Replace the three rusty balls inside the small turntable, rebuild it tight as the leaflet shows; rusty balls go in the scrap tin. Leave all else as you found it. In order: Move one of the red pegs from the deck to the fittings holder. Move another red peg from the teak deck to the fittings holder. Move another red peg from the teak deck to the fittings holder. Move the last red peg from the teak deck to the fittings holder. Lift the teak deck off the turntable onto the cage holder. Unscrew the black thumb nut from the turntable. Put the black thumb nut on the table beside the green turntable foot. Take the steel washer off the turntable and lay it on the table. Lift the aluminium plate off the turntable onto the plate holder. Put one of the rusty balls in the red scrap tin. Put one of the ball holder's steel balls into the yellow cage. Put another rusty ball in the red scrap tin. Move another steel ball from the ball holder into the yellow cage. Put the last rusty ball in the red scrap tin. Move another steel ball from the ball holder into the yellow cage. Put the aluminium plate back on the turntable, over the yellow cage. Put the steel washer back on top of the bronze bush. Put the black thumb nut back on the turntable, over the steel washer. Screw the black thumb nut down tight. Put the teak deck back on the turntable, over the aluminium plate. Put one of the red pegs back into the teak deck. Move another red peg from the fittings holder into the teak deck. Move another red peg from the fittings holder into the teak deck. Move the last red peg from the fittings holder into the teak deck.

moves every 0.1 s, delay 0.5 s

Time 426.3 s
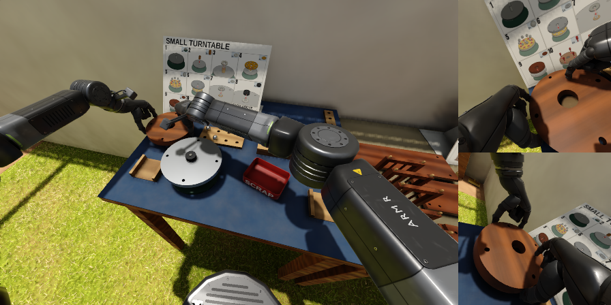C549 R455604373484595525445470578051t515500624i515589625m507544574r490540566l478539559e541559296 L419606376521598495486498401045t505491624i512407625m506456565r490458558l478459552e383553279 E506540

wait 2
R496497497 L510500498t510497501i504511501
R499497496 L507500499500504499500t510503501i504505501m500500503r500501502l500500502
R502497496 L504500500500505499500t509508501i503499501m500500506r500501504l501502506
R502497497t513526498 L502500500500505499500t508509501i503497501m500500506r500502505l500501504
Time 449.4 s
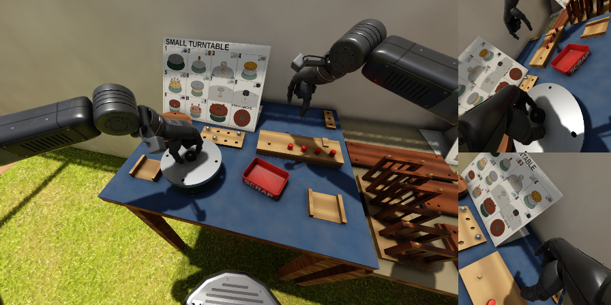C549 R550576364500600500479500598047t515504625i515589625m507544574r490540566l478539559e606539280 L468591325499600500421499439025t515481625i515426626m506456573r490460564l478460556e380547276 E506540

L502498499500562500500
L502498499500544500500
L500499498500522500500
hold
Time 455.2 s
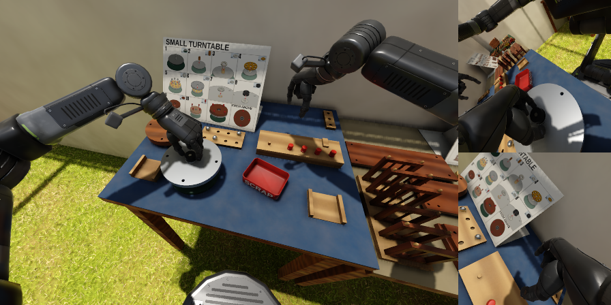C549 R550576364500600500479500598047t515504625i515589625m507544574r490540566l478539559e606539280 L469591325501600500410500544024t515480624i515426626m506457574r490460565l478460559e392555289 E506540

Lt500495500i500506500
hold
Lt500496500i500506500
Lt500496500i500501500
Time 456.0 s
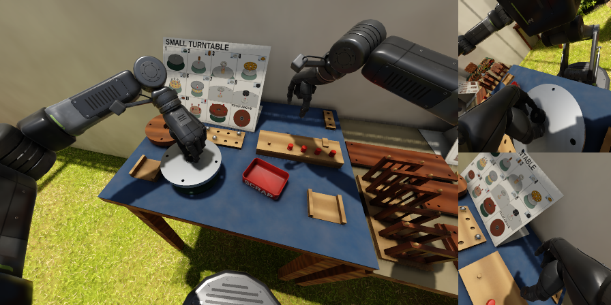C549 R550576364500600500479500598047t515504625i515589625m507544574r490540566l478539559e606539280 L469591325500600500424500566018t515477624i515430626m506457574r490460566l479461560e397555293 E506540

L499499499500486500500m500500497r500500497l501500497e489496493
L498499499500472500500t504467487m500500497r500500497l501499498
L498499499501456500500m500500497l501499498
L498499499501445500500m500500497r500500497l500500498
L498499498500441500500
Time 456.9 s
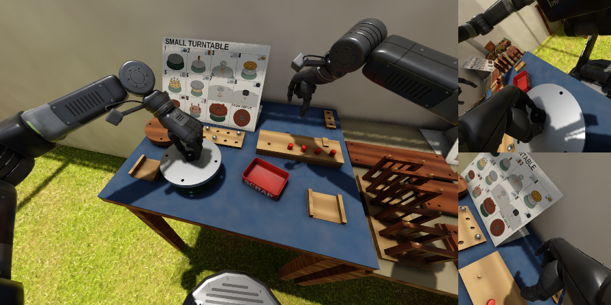C549 R550576364500600500479500598047t515504625i515589625m507544574r490540566l478539559e606539280 L469591325499600500405499531013t514473624i515434625m507456568r490460561l479460555e391554288 E506540

L499499498500447500500
L500499498500446500500m500499499r499499499l500499499
L500499498501442500500
L501499498501439500500
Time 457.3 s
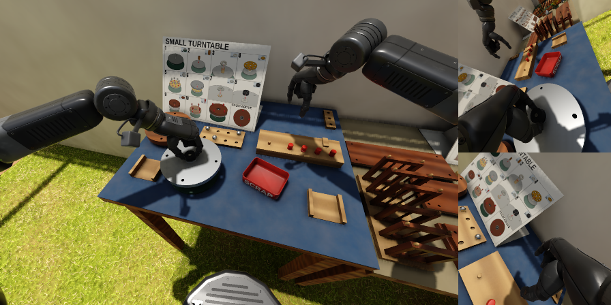C549 R550576364500600500479500598047t515504625i515589625m507544574r490540566l478539559e606539280 L469591325499600500406499467013t514473624i515434625m507456565r490459558l479460553e380551277 E506540

L501499498501437501500r500498499
L501499498500439501500e550487540
L501498499500457501500
hold
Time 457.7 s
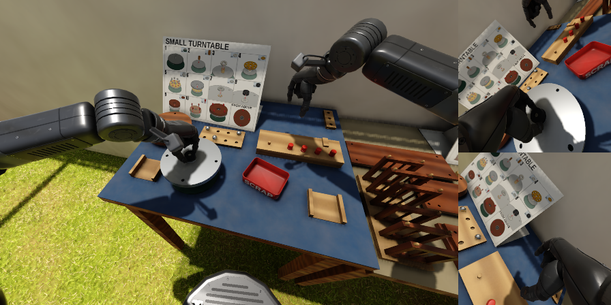C549 R550576364500600500479500598047t515504625i515589625m507544574r490540566l478539559e606539280 L468591325500600499455499411013t514473624i515434625m507456563r490459557l478459551e381549278 E506540

hold
hold
hold
hold
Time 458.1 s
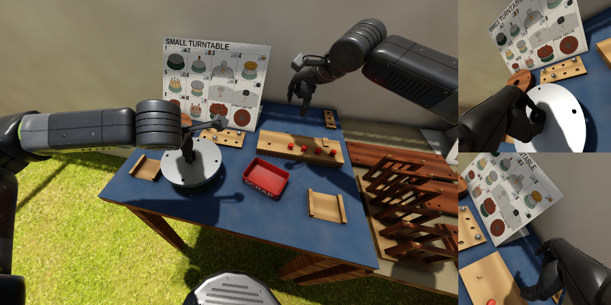C549 R550576364500600500479500598047t515504625i515589625m507544574r490540566l478539559e606539280 L468591324501600499531499405013t514473624i515434625m507455563r490457556l478458551e395548292 E506540

L500499499501501500500t505473490i505528489e500494499
L500499499501504500500t502489497i502511497e496491497
L500499499500511500500t500501500i499500500
L501499499500521500500i499499500
L500499499500538500500t500501500i500499500
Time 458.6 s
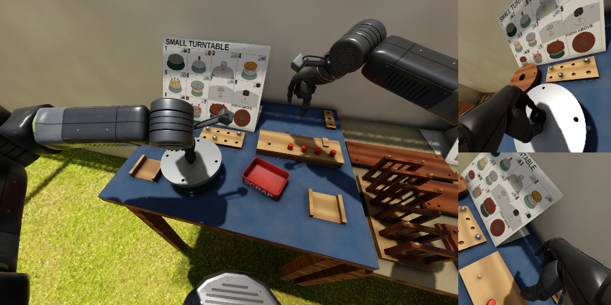C549 R550576364500600500479500598047t515504625i515589625m507544574r490540566l478539559e606539280 L468591325500600499540499408013t514473624i515434625m507455563r490457556l478458551e400546295 E506540

L500499499500552500500t499501500i500499500e458505466
L499499499500558500500t499505500i500496500m500500501r500501501l500500501
L499499499500558499500t500507500i500493500m500501505r500502504l500501504
L500499500500555499500t501504500m500502507r500501503l500501503
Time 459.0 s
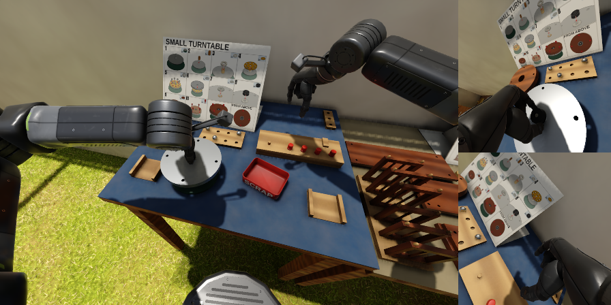C549 R550576364500600500479500598047t515504625i515589625m507544574r490540566l478539559e606539280 L468591325500600500535500406016t514474624i515433625m507455563r490457556l478458551e398543294 E506540

L500498501500552499500i500499500m500501507r500502506l501502505
L500498500500550499500t501499500m500500506r500501504l500500503
L500498500500550499500r500500504l500500503e500504501
L501499500500550499500m499499503r500500502l500500502
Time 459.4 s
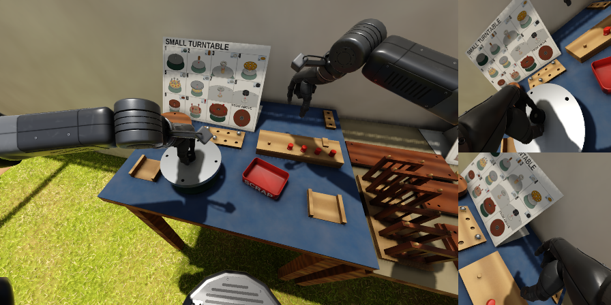C549 R550576364500600500479500598047t515504625i515589625m507544574r490540566l478539559e606539280 L469591325499600499477499403020t514477624i515430626m507455563r490457556l478458551e386545283 E506540

L501499500500552499500r500500502e517519519
L501499499500557499500r500500502
L501500498500562499500r500500502l501500501
L502499499500565500500
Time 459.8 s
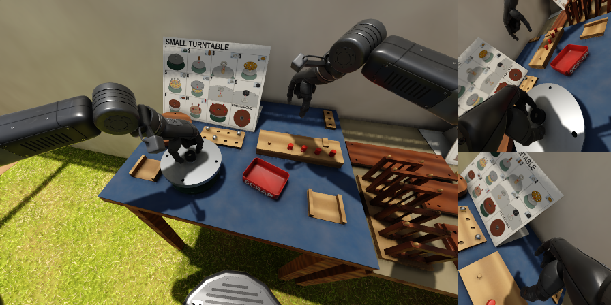C549 R550576364500600500479500598047t515504625i515589625m507544574r490540566l478539559e606539280 L469591325499600500420499440025t514481624i515426626m507457571r490460562l478460557e380548276 E506540

L502499499500552500500l501501501
L501499499500531501500
hold
hold
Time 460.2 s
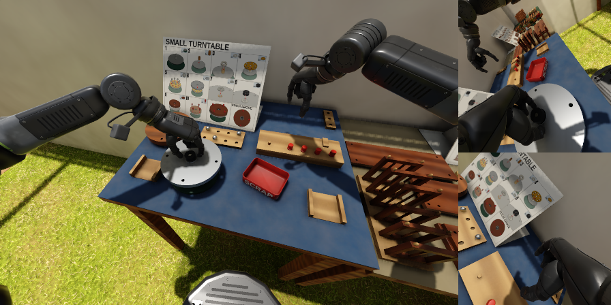C549 R550576364500600500479500598047t515504625i515589625m507544574r490540566l478539559e606539280 L469591325500600500400500503024t515480624i515426626m506456574r490459565l478460558e385553282 E506540

hold
Lt500498500i500504500
Lt500495500i500506500
Li500506500
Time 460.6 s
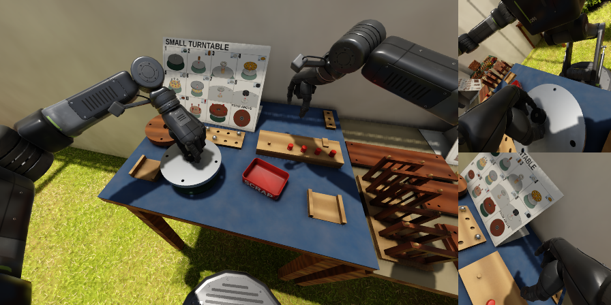C549 R550576364500600500479500598047t515504625i515589625m507544574r490540566l478539559e606539280 L469591325501600500424501565024t515480624i515426626m506456574r490459566l479461560e397556292 E506540

Lt500496500i500506500
Lt500496500i500501499
L500499499t500496500i500501499
Li501508498
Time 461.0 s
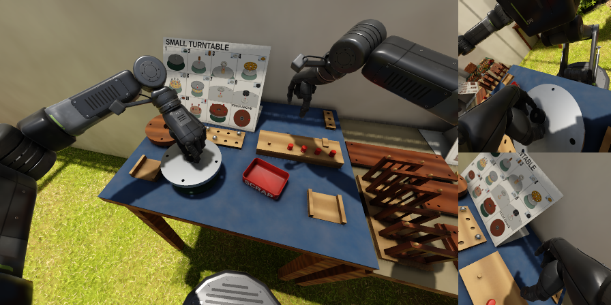C549 R550576364500600500479500598047t515504625i515589625m507544574r490540566l478539559e606539280 L469591325500600500425500566024t515480624i515426626m506456574r490459566l479461560e398556293 E506540

Lt501488497i502518496m500500497r500500498l500500498
Lt502479493i504526492r500500497
Lt503475491i505527490m500500497l501500497
L499499499500498500500t503472490i505530489m500500497r500500497
L499498499500486500500t504469488i504533486m500500497r500500497l501499497e489497493
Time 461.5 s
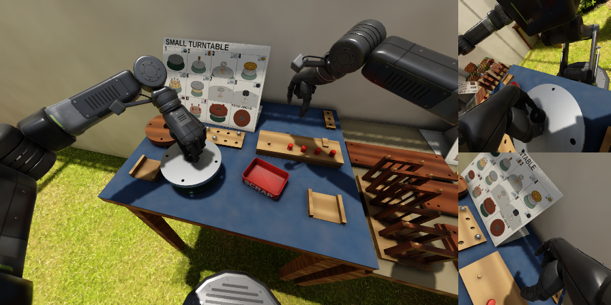C549 R550576364500600500479500598047t515504625i515589625m507544574r490540566l478539559e606539280 L469591325500600500425500566016t515474625i515430625m506456574r490459566l479461560e398556293 E506540

L498498498500471500500t506468487i503534485m500500497r500500497
L498498499500455500500m500500497r500500497l500500498
L498499499500445500500m500500497r500500497l500500498
L498499499501441500500e466491468
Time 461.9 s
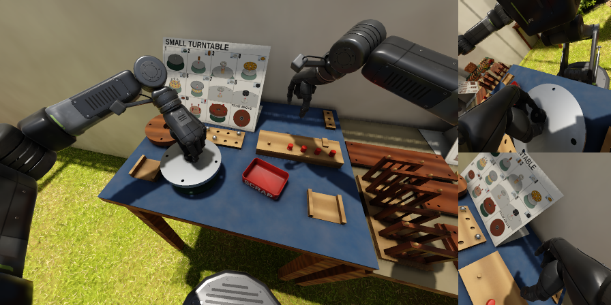C549 R550576364500600500479500598047t515504625i515589625m507544574r490540566l478539559e606539280 L469591325500600500424500566013t514473624i518433626m506456571r490460563l479461557e397556293 E506540

L498498498501443500500m500500497r500499498l500499498
L499498498501446499500
L499499498500448499500
L500499498500448499500t506468487m500499499r499499499l500499499
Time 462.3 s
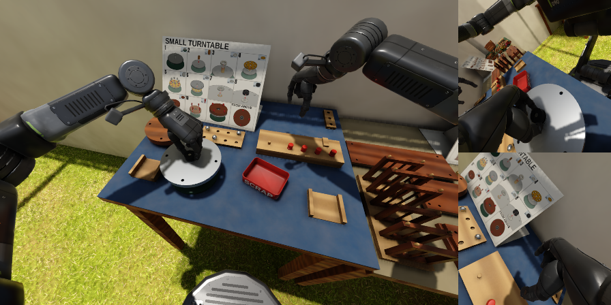C549 R550576363500600500479500598047t515504625i515589625m507544574r490540566l478539559e606539280 L469591325499600500405499531013t513473624i515434625m506456567r490460560l479461554e391554288 E506540

L500499497500447500500
L500499497501446501500
L501499498500443501500r500499499
L501499498500440500500
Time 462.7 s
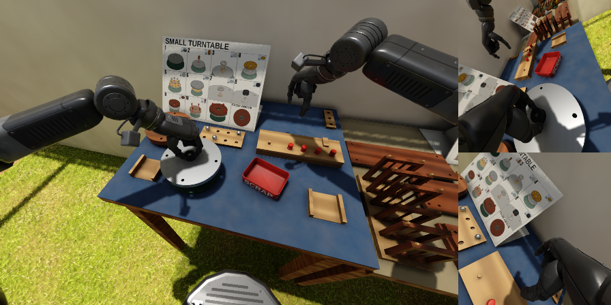C549 R550576364500600500479500598047t515504625i515589625m507544574r490540566l478539559e606539280 L468591325499600500409499460013t514472624i515433625m506456564r491459558l479460552e381551278 E506540

L501498498500437500500
L501498498501439501500e551488540
L501498499501457502500e539484528
L501498499501479502500
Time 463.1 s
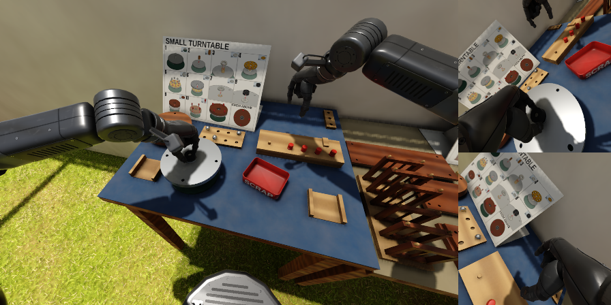C549 R550576364500600500479500598047t515504625i515589625m507544574r490540566l478539559e606539280 L468591325500600499447499415013t514472624i515433625m506455563r490458557l478459551e381549278 E506540

hold
hold
hold
hold
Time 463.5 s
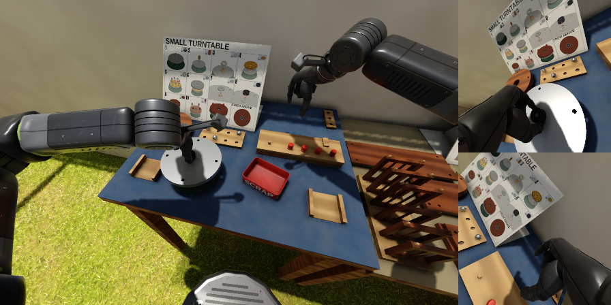C549 R550576364500600500479500598047t515504625i515589625m507544574r490540566l478539559e606539280 L468591324501600499531499405013t514473624i515434625m506455563r490458556l478459551e395548291 E506540

L501498500500502500500t506473490i505527489e499496499
L501498500500504500500t502489497i501511497e495491497
L501499500500512499500t500501500i499500500e490488492
L502499500500521499500i496499500
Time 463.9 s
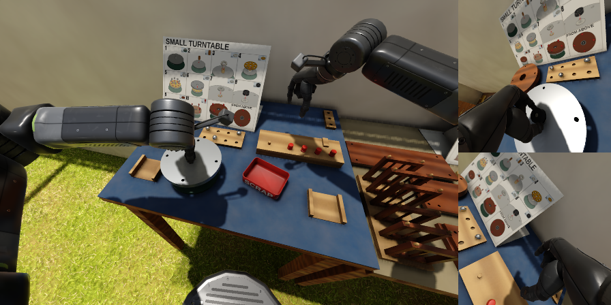C549 R550576364500600500479500598047t515504625i515589625m507544574r490540566l478539559e606539280 L468591324500600500540500408013t514473624i515434625m506455563r490458556l478459551e400545295 E506540

L501499499500538500500t501501500i498498500
L500499499500552500500t502501500i499498500
L498499499500558500500t501505500i499496500m500500501r500500501l500500501
L498499499500558499500t501507500i500495500m500501505r500500503l500500503
L499499499500555499500t501505500m500500506r500501503l500501503
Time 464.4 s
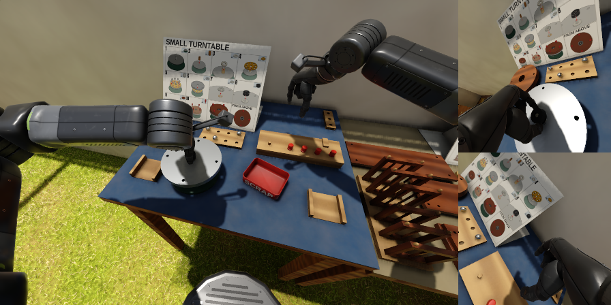C549 R550576364500600500479500598047t515504625i515589625m507544574r490540566l478539559e606539280 L469591325500600500535500406016t512474624i517433626m506455563r490458556l478459551e399543294 E506540

L500498500500552499500t501501500m500500506r500502506l501502505
L501499500500550499500m500500506l500501503
L501499500500549499500m500501505r500500504l500500503
L501499500500549499500t500499500m500500502r500500502l500500502
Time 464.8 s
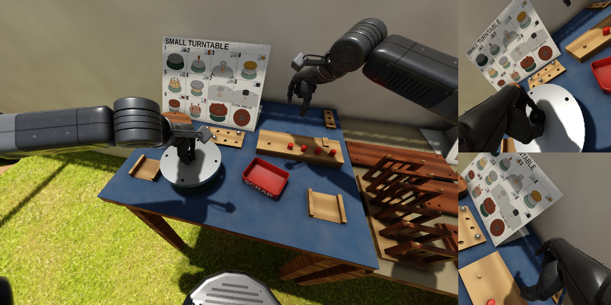C549 R550576364500600500479500598047t515504625i515589625m507544574r490540566l478539559e606539280 L469591325499600499476499403020t514477624i515430626m506455563r490458556l478459551e386544283 E506540

L501499500500552499500m500500502r500500502e517518519
L501499499500558499500l500500501
L501499499500563500500r500500501l501500501
L501499499500565500500r500500501
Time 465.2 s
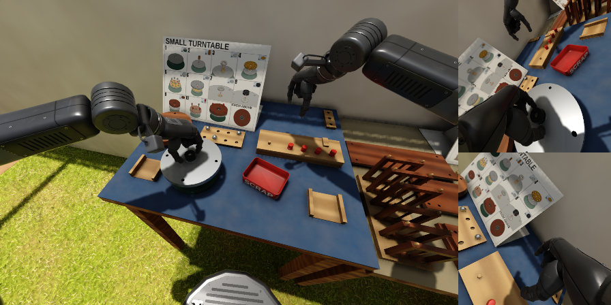C549 R550576364500600500479500598047t515504625i515589625m507544574r490540566l478539559e606539280 L469591325499600500425499434026t515481624i515426626m506456570r490459562l479460556e379547276 E506540

L502499499500552500500
L501499498500530500500l500501501
hold
hold
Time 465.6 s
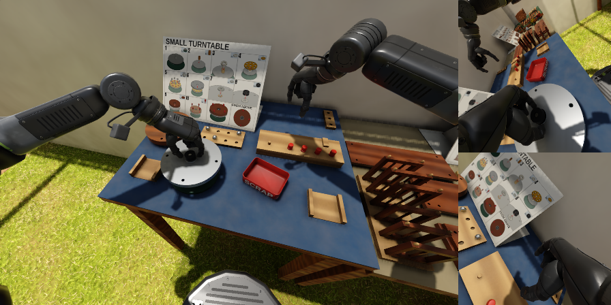C549 R550576364500600500479500598047t515504625i515589625m507544574r490540566l478539559e606539280 L469591325500600500400500503025t515480624i515425626m506456574r490459565l478460558e385553282 E506540

L500499499
Lt500498500i500504499
Lt500496500i500506499
Lt500496500
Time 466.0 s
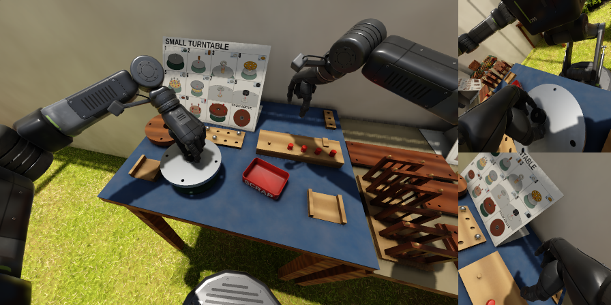C549 R550576364500600500479500598047t515504625i515589625m507544574r490540566l478539559e606539280 L469591325501600500424501565025t515480624i515425626m506456574r490459566l479461559e397555292 E506540

Lt500496500i500504500
Lt500497500i500503500
Lt500496500i500503500
Lt500495499i500505499
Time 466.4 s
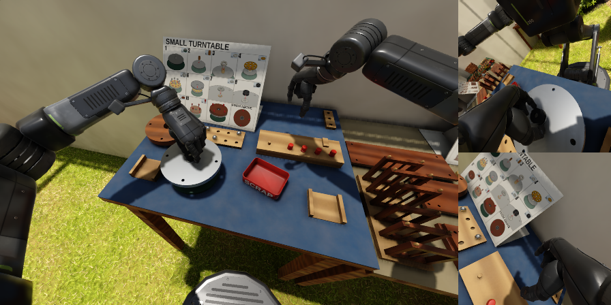C549 R550576364500600500479500598047t515504625i515589625m507544574r490540566l478539559e606539280 L469591325501600500425500566024t515480624i515426626m506456574r490460566l479461560e397555293 E506540

Lt501482495i502518495m500500497r500500497l500499498
Lt503470489i505529488l501500497
Lt503468487i505532486m500500497r500500497l501499497
L499499498500498500500t505468487i501532485m500500497r500500497l501499497
L498498498500486500500t511469488m500500497r500500497
L499498500500472500500t513469488i500531486m500500497r500500497l500500498e480497485
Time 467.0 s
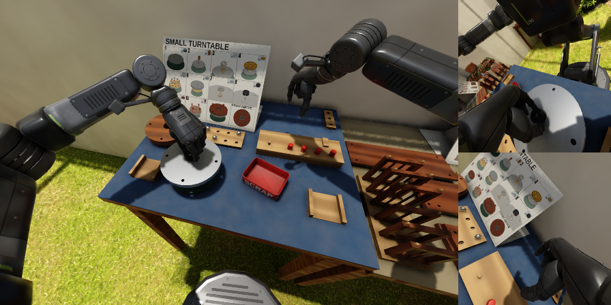C549 R550576364500600500479500598047t515504625i515589625m507544574r490540566l478539559e606539280 L469591325500600500424500566016t515475624i515432625m506456574r490460566l479461560e397555293 E506540

L500499500500455500500i504531487m500500497r500500497l500500498
L499499500500445500500
L498499499500441500500i506531487m500500497r500499497l500499498
L499499498500443500500e473489473
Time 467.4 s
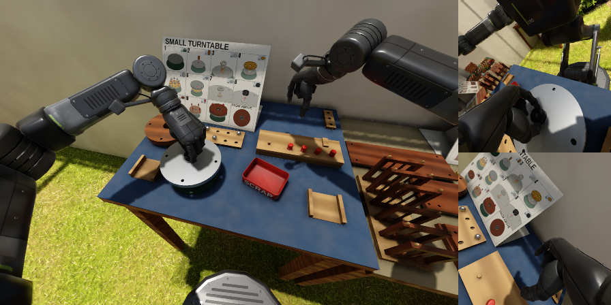C549 R550576364500600500479500598047t515504625i515589625m507544574r490540566l478539559e606539280 L469591325500600500424500565011t509472623i521434625m506456570r490460562l479460556e397555293 E506540

L499499498501446499500t503468487m500500497l500499498
L500499498501448499500
L500499498500449499500m500499498r499499499l500499499
L500499498500449500500
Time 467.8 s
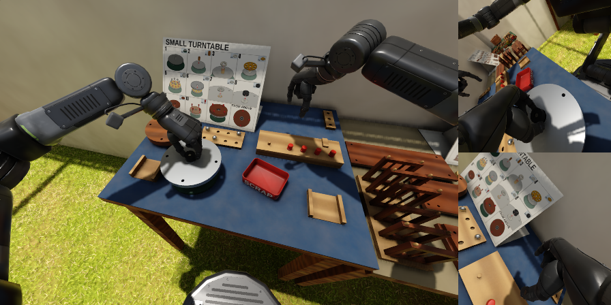C549 R550576364500600500479500598047t515504625i515589625m507544574r490540566l478539559e606539280 L469591325499600500402499521013t517473624i515434625m506456567r490460559l479460553e387555285 E506540

L500499498500448500500
L501499498501444500500
L501499498501440500500
L501499499501437501500
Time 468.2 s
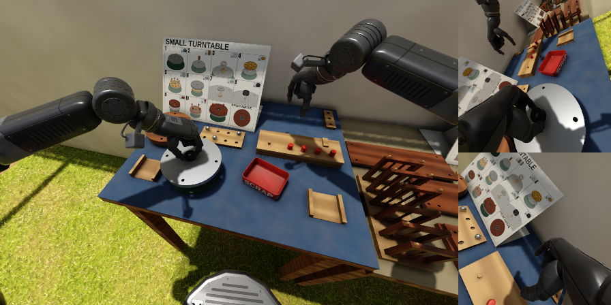C549 R550576364500600500479500598047t515504625i515589625m507544574r490540566l478539559e606539280 L468591325499600500409499459013t517473624i515433625m506456564r490459557l478459552e380551276 E506540

L501499499500438501500e551489541
L501498499500455501500e541486529
L500498499501477501500
Lt503468487r500499500
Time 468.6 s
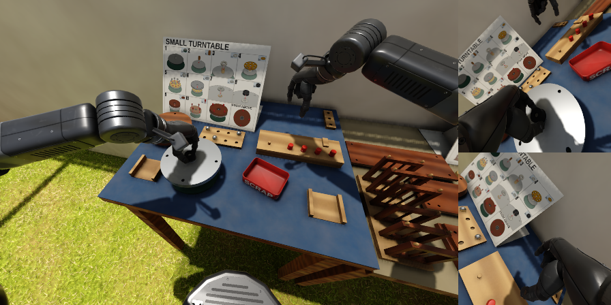C549 R550576364500600500479500598047t515504625i515589625m507544574r490540566l478539559e606539280 L468591325500600499462499408014t517473624i515433625m506455562r490458556l478458551e383549280 E506540

hold
L500499500
Lt502480494i504520494
L500499500500502500500t500496499i500504499e500495499
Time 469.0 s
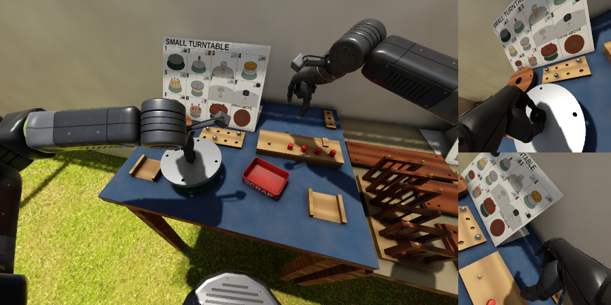C549 R550576364500600500479500598047t515504625i515589625m507544574r490540566l478539559e606539280 L468591324501600499535499406014t516473624i515433625m506455562r490458556l478458551e398546294 E506540

L500499500500506500500t500501500i500499500e496488496
L500499500500514500500t500501500i499499500
L500499499500526500500t501501500i500498500e476493483
L499500499500543500500t500501500i500498500e463506472
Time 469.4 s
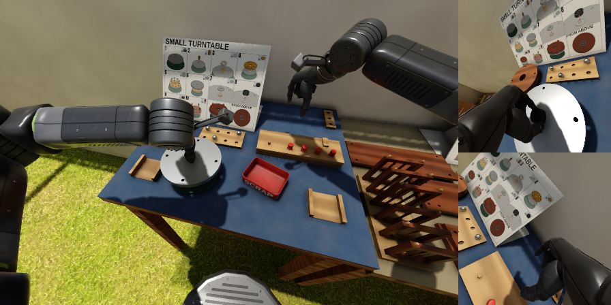C549 R550576364500600500479500598047t515504625i515589625m507544574r490540566l478539559e606539280 L469591324500600500540500408014t516473624i515433625m506455562r490457556l478458551e400546295 E506540

L499499499500555500500t500506500i500494500m500501503r500502502l500501502
L498499499500559500500m500501506r500502504l501502503
L499498499500558499500t499503500i500498500m500500507r500502507l501502506
L500498499500554499500m500500506l500501503
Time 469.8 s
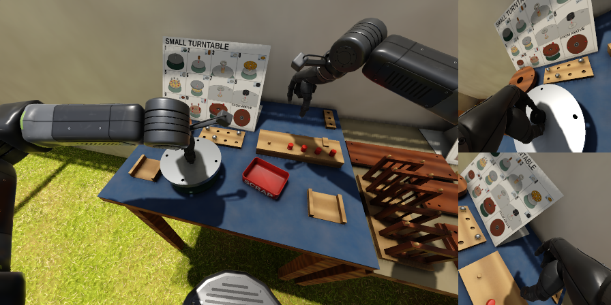C549 R550576364500600500479500598047t515504625i515589625m507544574r490540566l478539559e606539280 L469591325500600500529500404018t516476624i514431625m506455562r490457556l478458551e398542293 E506540

L501498500500551498500m500500506r500500504
L501499500500550499500m500501504r500500502l500500502
L501499500500550499500m500500502r500500502
L501499500500550499500m500500501r500500502
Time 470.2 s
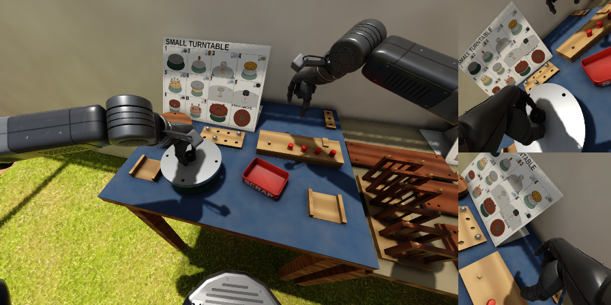C549 R550576364500600500479500598047t515504625i515589625m507544574r490540566l478539559e606539280 L469591325499600499472499404024t516480624i514426625m506456565r490459558l478459553e385545282 E506540

L501499500500554499500l501500502e519519521
L501499499500559499500
L502499498500563499500
L502498499500564500500
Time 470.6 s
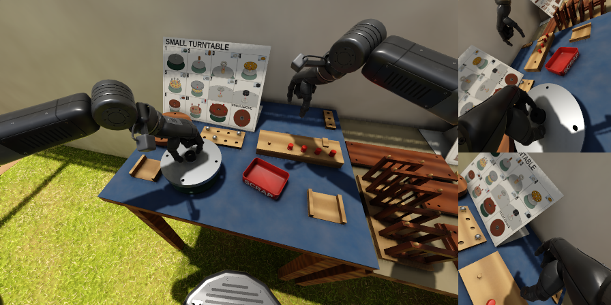C549 R550576364500600500479500598047t515504625i515589625m507544574r490540566l478539559e606539280 L469591325499600500413499450024t515481624i515426625m506457573r490460564l478460557e379548276 E506540

L502499499500546500500l500501500
L501499499500523501500
L499499498500506501500
hold
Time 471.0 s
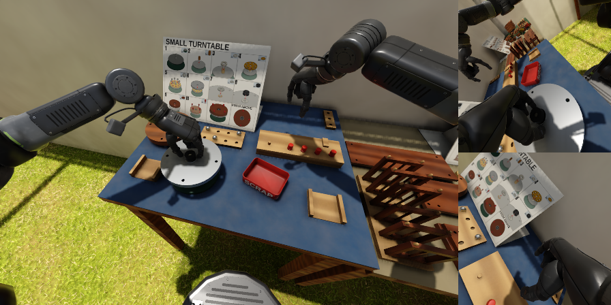C549 R550576364500600500479500598047t515504625i515589625m507544574r490540566l478539559e606539280 L469591325500600500402500520024t515481624i515426625m506457574r490460566l479460559e386554283 E506540

hold
Lt500496500i500504500
Lt500495500i500505500
hold
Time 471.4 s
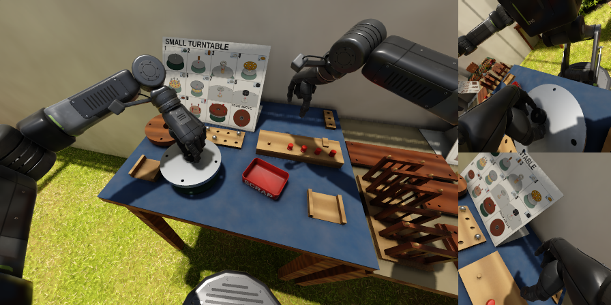C549 R550576364500600500479500598047t515504625i515589625m507544574r490540566l478539559e606539280 L469591325501600500424501565024t515481624i515426625m506457574r490460566l479461559e397556293 E506540

Lt500496500i500505500
L500499499t500496500i500505500
Lt500501500i500501500
Lt501490497i502510497m500500499r500500499
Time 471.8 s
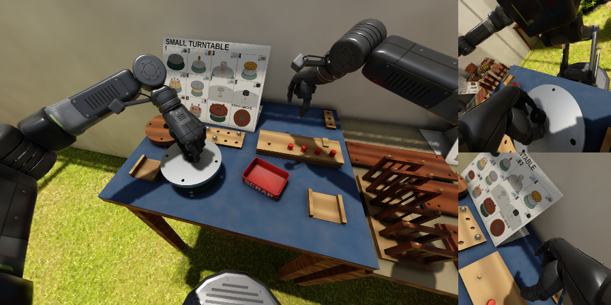C549 R550576364500600500479500598047t515504625i515589625m507544574r490540566l478539559e606539280 L469591325500600500425500566022t515479624i515428625m506457574r490460566l479461559e398556293 E506540

Lt502477493i504523492m500500497r500500497l501499498
Lt504466487i506533486
Lm500500497r500500497l501500497
L499499499500495500500t504467487i506532486m500500497r500500497l500500498
L499499499500482500500t504472490i505527490m500500497l500500498e487498491
L499499499500466500500t502481494i503519494m500500497r500500497l500500498
L498499498501451500500t503483495i502518495m500500497l501499498
L498499498501443500500t505479494i502522493m500500497r500499497l500499498e464493468
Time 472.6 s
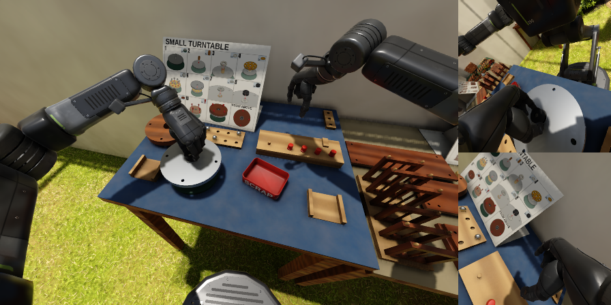C549 R550576364500600500479500598047t515504625i515589625m507544574r490540566l478539559e606539280 L469591325500600500425500566013t515473624i515433625m507457571r490460564l479460557e398556293 E506540

L499499498501441500500t505475492i504525491m500500497r500499497l500499498
L499499499500444499500t505472490i504529489l500500498
L499499498500447499500t505469488i504532486m500499498r500499498l500499498
L500499498500449499500t506468487i506533486
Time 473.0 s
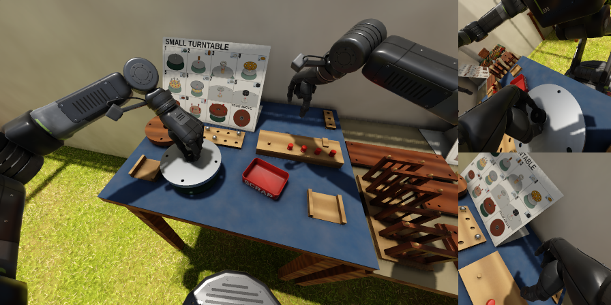C549 R550576364500600500479500598047t515504625i515589625m507544574r490540566l478539559e606539280 L469591325500600500409500542013t513473624i516433625m507457567r490460560l479461555e393555290 E506540

L500499498500448500500m500499499r500499499
L500499498501448500500r499498499
L501499498501447501500
L501499498500444501500
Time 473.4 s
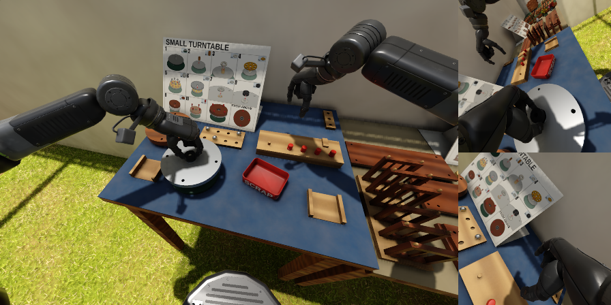C549 R550576364500600500479500598047t515504625i515589625m507544574r490540566l478539559e606539280 L469591325500600500405500470013t514472624i515433625m507456564r490459557l479459552e382553279 E506540

L502499498500440500500
L502499498500437500500e547495542
L502499498501442501500e549485538
L502498499501461501500
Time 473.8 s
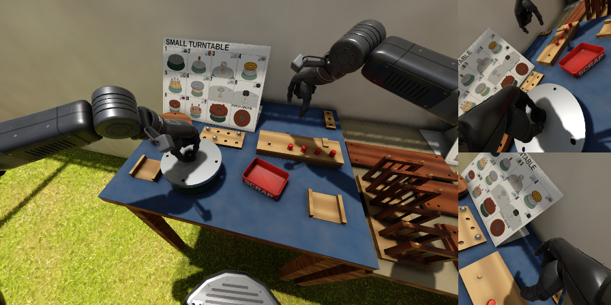C549 R550576364500600500479500598047t515504625i515589625m507544574r490540566l478539559e606539280 L468591325500600500444500417013t515472624i515433625m507455563r490457556l478458551e380551277 E506540

hold
L500499500500496501500
hold
hold
